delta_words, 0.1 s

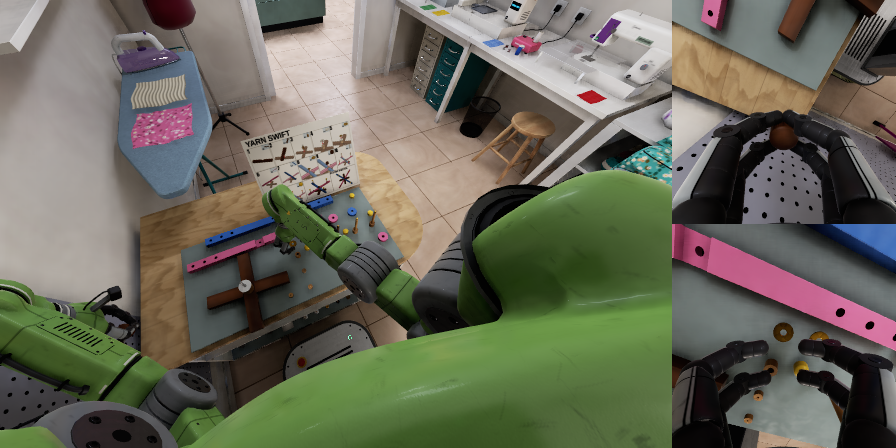R -151 743 364, 0 100 0, 67 0 74, 28, tips 18 -22 131, 18 22 130, -18 21 130, -18 -22 130. L -510 597 56, 0 100 0, 74 0 -67, 0, tips 19 5 146, 18 -8 145, -18 -13 147, -18 12 146. Base. Camera 789, 0 86 51, 100 0 0

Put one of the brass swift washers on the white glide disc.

R down 22 near 1 tipaway 0 close 1t500501500i500500500m500500500r500500500 L right 0t499496498i500505498m500509497r500491497 B500500500
